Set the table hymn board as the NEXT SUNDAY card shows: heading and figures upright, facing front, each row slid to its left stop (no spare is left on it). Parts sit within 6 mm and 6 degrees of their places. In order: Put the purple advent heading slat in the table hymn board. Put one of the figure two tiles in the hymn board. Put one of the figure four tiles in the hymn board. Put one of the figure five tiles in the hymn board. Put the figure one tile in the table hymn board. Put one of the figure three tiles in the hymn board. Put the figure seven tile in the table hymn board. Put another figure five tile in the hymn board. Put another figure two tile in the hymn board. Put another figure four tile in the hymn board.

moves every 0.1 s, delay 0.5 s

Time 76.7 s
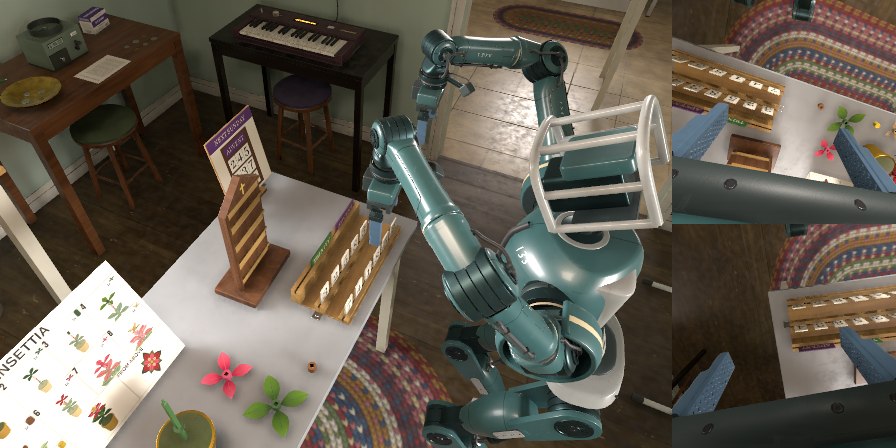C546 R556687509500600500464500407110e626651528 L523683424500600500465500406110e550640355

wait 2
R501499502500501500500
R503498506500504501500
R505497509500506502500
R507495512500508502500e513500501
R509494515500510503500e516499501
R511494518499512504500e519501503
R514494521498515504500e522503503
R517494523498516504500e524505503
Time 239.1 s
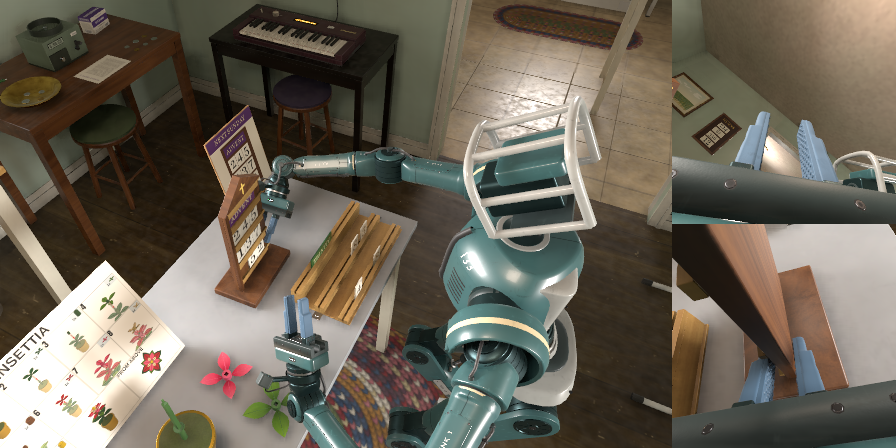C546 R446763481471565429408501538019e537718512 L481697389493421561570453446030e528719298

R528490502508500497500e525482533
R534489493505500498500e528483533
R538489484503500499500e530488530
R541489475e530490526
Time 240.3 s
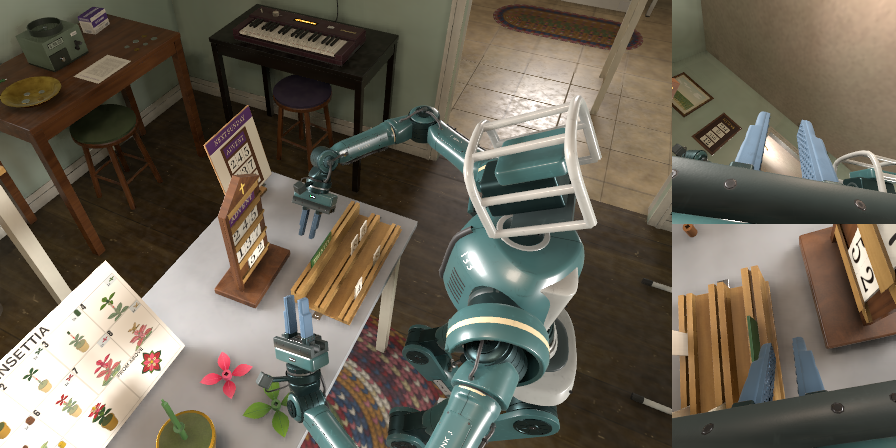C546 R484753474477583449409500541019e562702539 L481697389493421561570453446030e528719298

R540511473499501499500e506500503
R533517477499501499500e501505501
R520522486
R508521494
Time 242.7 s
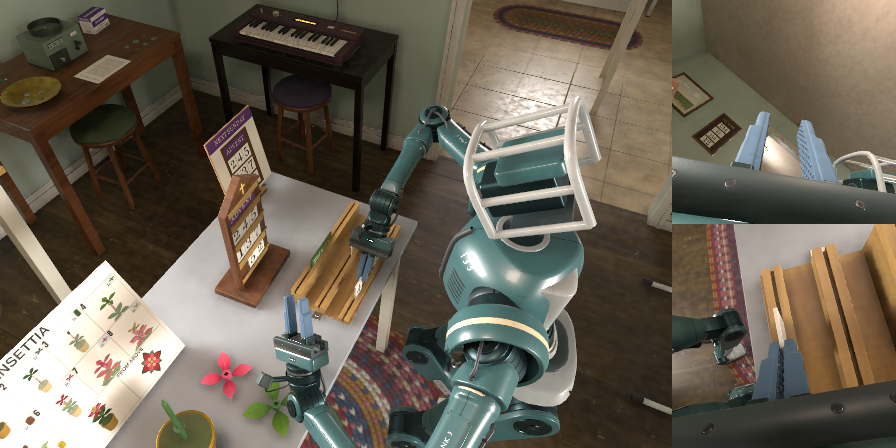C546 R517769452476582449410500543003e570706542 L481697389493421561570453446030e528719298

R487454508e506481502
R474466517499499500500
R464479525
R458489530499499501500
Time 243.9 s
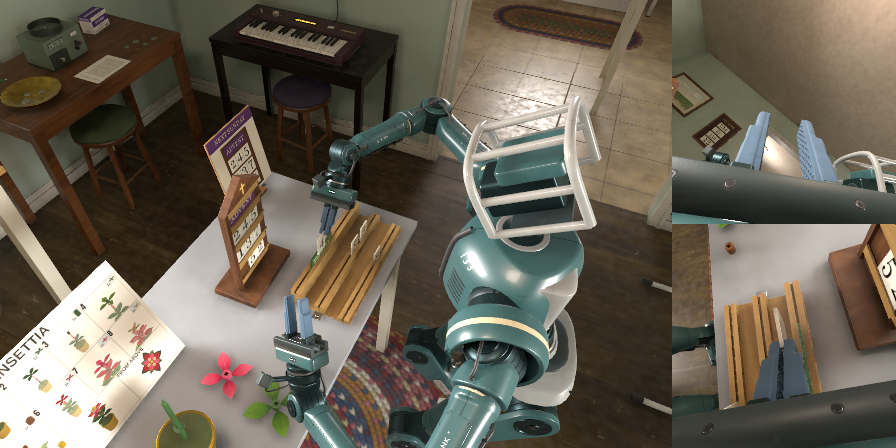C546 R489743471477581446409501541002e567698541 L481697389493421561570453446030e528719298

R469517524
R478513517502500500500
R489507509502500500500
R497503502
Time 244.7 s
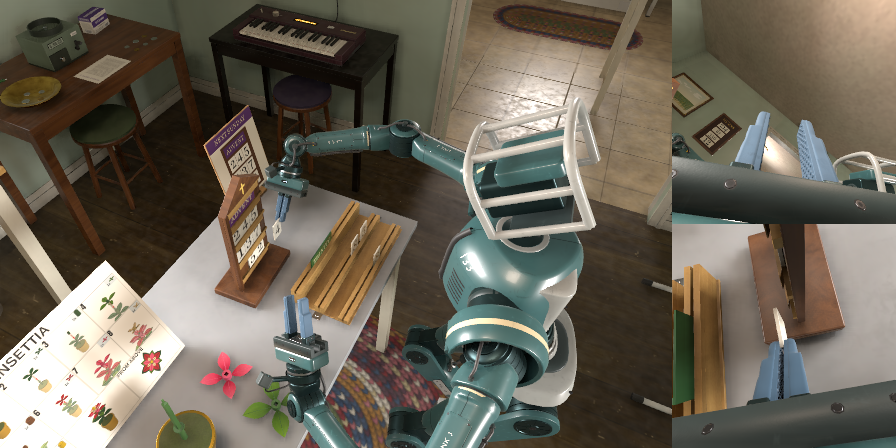C546 R458757494479582447408501538002e545707525 L481697389493421561570453446030e528719298

R492500499
R494500497
R495500495
R495500493
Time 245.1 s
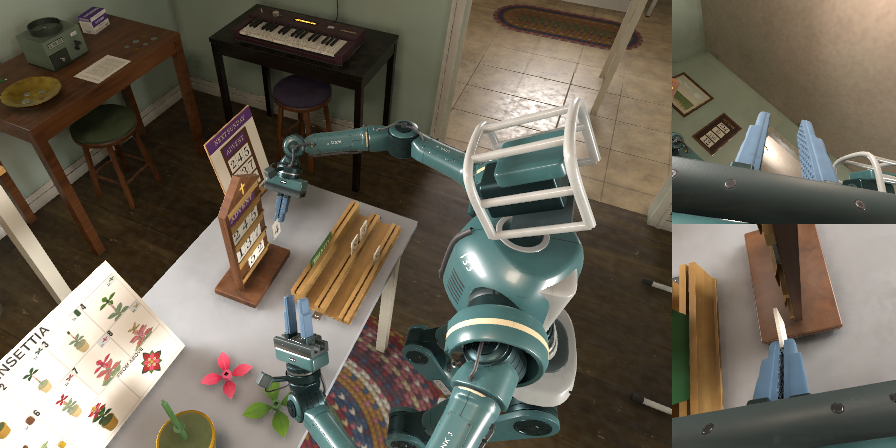C546 R458757494479582447408501538002e545707525 L481697389493421561570453446030e528719298

R495500491
R495500491
R495500491
R496500490
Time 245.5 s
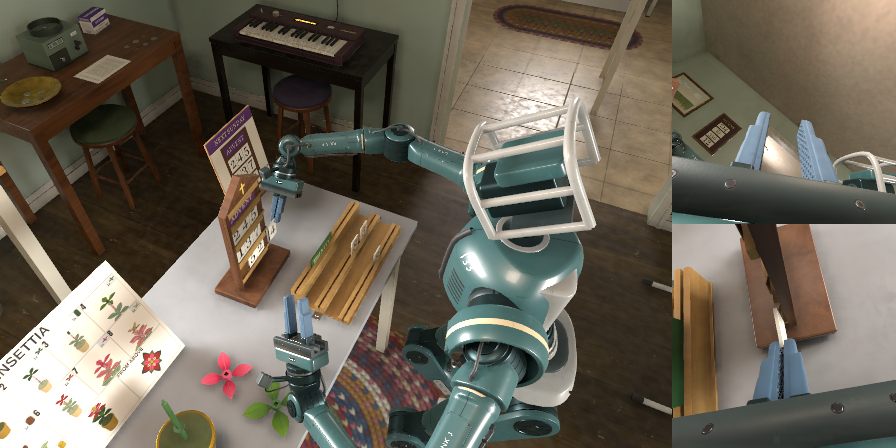C546 R455757493479582447408501538002e542707522 L481697389493421561570453446030e528719298

R497499492
R498499495
hold
R500499498499500500517
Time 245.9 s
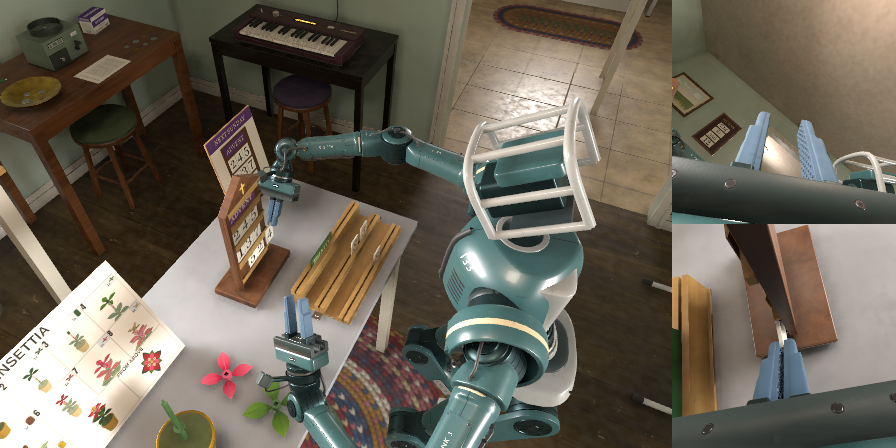C546 R453757489479583448408501538002e540707519 L481697390493421561570453446030e528719298

R500499499
hold
hold
R500501502
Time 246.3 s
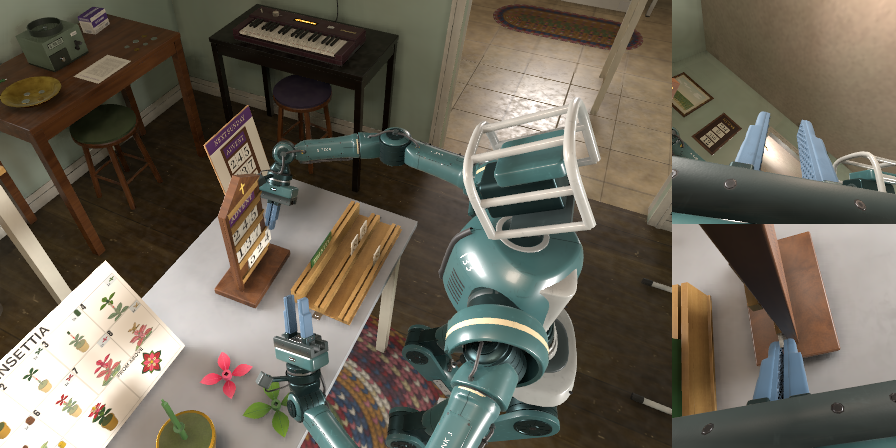C546 R452757487479583448408501539002e539707518 L481697390493421561570453446030e528719298

R501504506
R502508511
R501510512
R499510510
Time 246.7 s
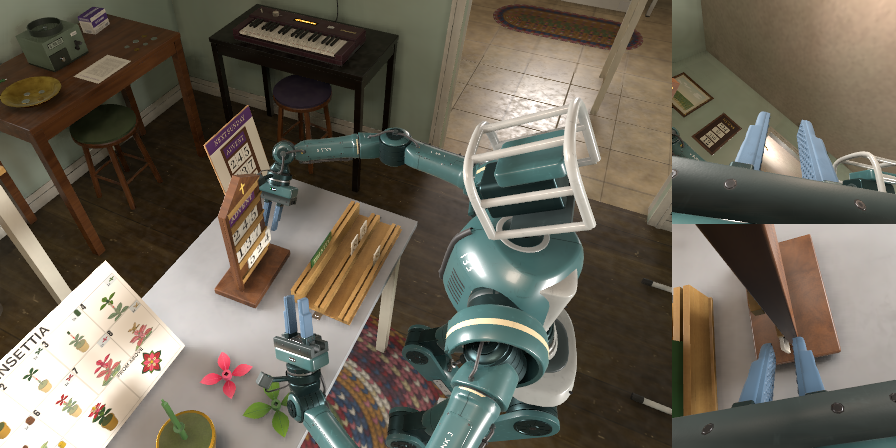C546 R452757487479582447408501538019e539707518 L481697389493421561570453446030e528719298

R498509505
R497507502
R497504497499500500500
R497502494497500501500
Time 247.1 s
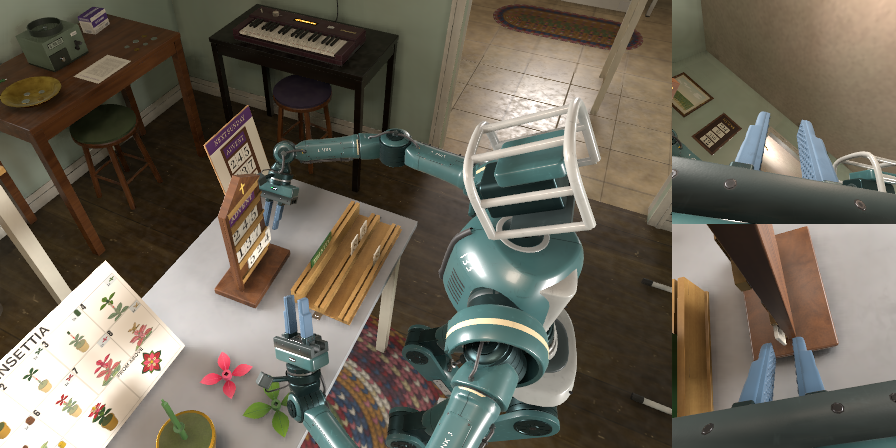C546 R452760491479582447408501539019e539709518 L481697390493421561570453446030e528719298

R497502492495500502500
R496501491493500503500
R495500489492500504500
R494501487491500504500
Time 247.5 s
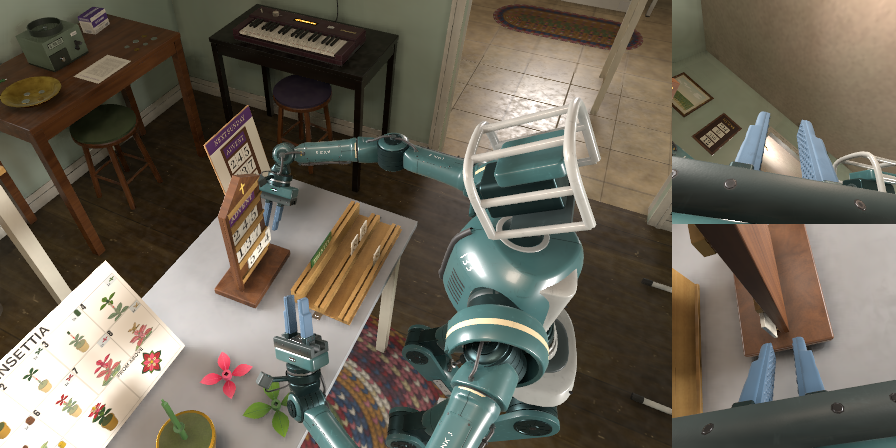C546 R451763491479582446408501538019e538711516 L481697389493421561570453446030e528719298

R493501485491500504500
R493501484491501504500
R494501487494501502500
R496500491497500501500
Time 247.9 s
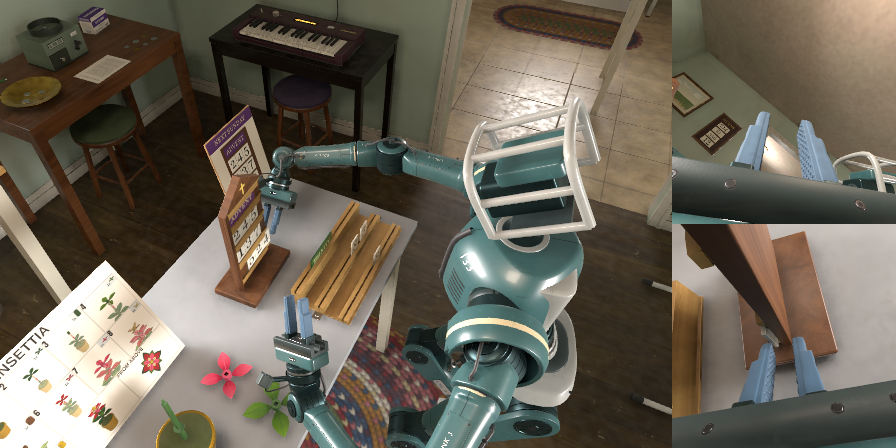C546 R449763487475575438408501538019e537714515 L481697389493421561570453446030e528719298

hold
R500500499
hold
hold
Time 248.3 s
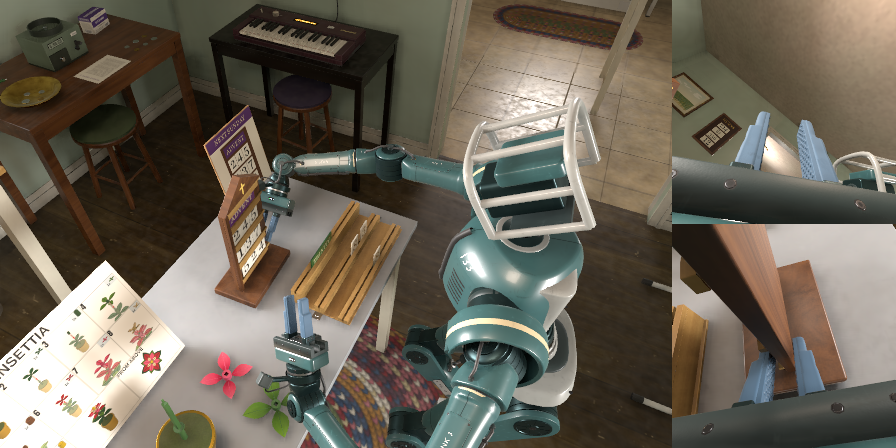C546 R447764481472566430408501539019e537717513 L481697389493421561570453446030e528719298

hold
R502499506503500499500
R506499514507500497500
R510498523511500495500
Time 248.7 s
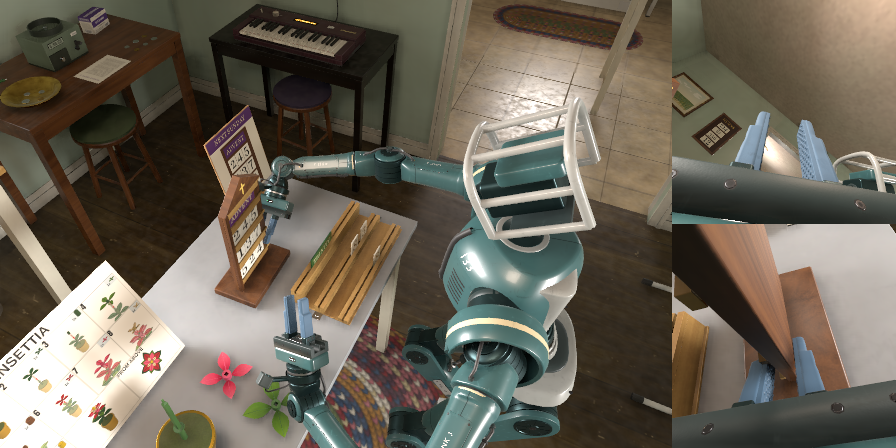C546 R446764480471565429408501539019e536718512 L481697389493421561570453446030e528719298

R514496528513500494500
R524491525511499495500
R535488520508499497530e531482539
R540485521504500498500e537483540
R541483524502500499500
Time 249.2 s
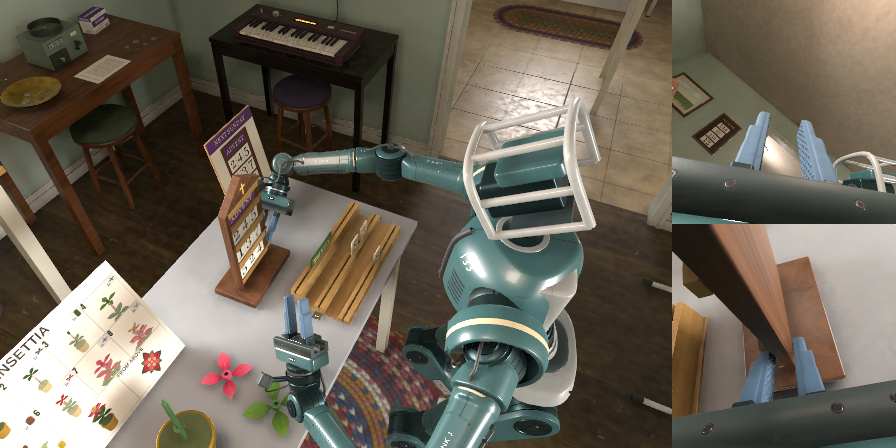C546 R448763486474573436408501539019e537715514 L481697389493421561570453446030e528719298

R537484530
R532483535
R527484539500500499500
R523485539
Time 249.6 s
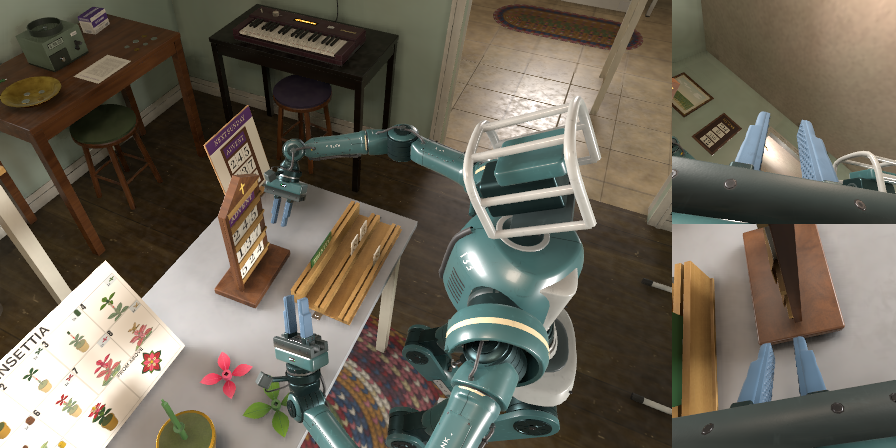C546 R462758496478581446408501539030e549707529 L481697389493421561570453446030e528718298

R517488533
R512492523500499500500
R506496512
hold
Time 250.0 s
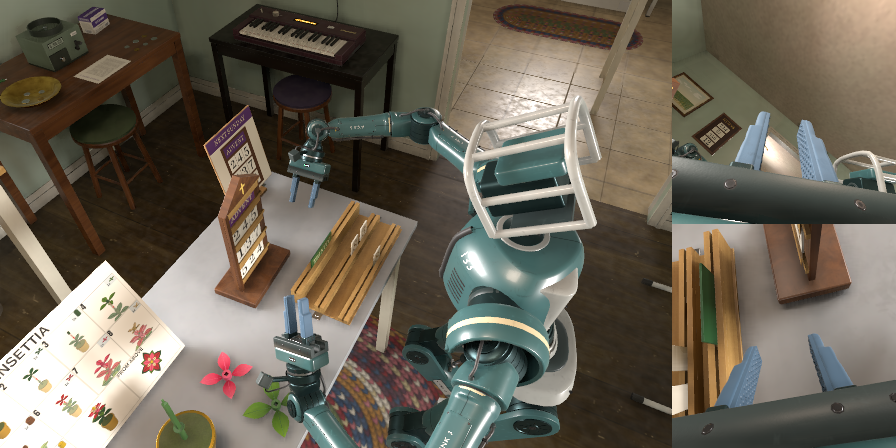C546 R477751511479582447408501539049e564704540 L481697389493421561570453446030e528719298

hold
hold
hold
hold
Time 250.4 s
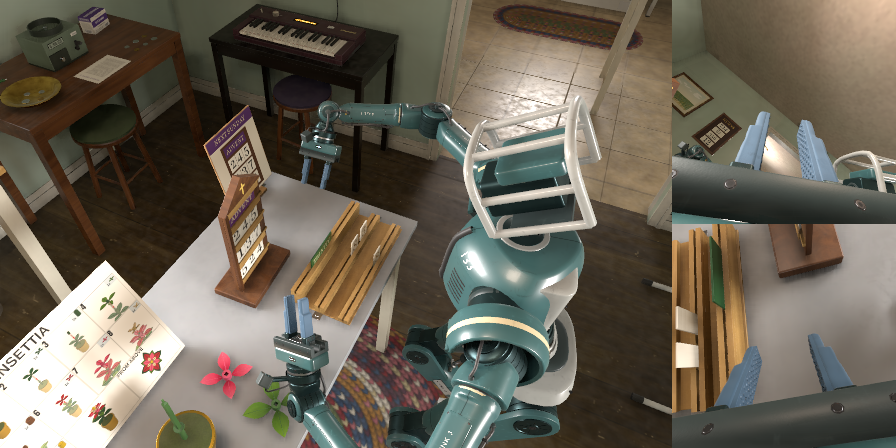C546 R482747522479582447408501538049e569703542 L481697389493421561570453446030e528719298

hold
hold
hold
hold
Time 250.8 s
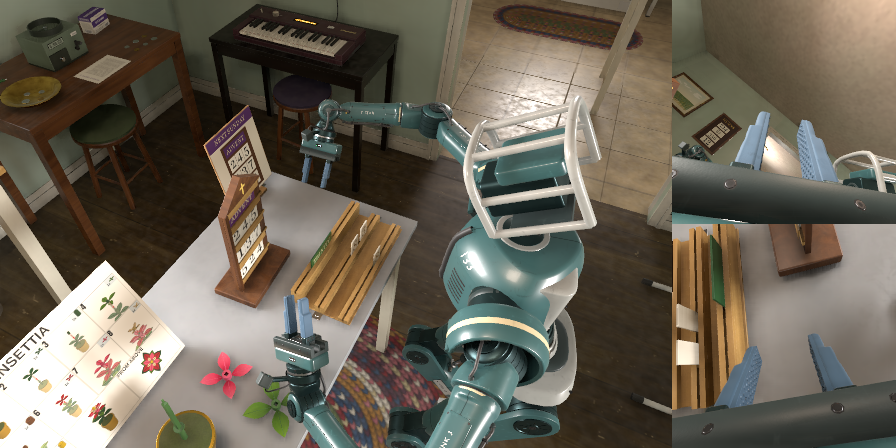C546 R482747522479582447408501538049e569703542 L481697389493421561570453446030e528719298

hold
hold
hold
hold
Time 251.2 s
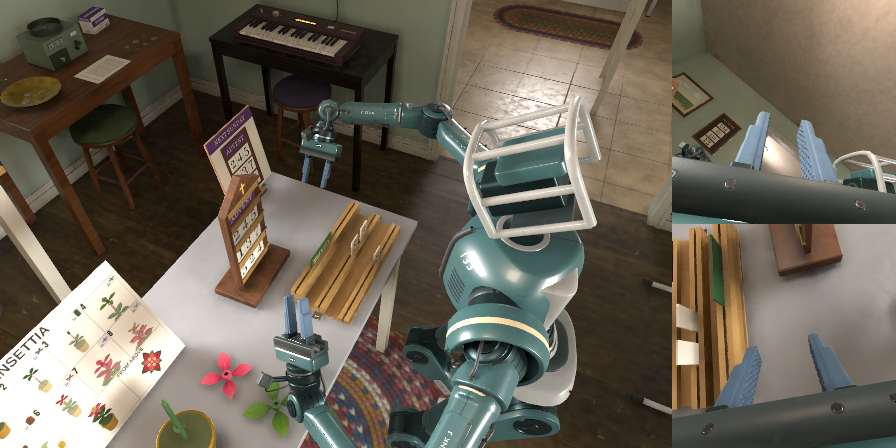C546 R482747522479582447408501538049e569703542 L481697389493421561570453446030e528719298

done
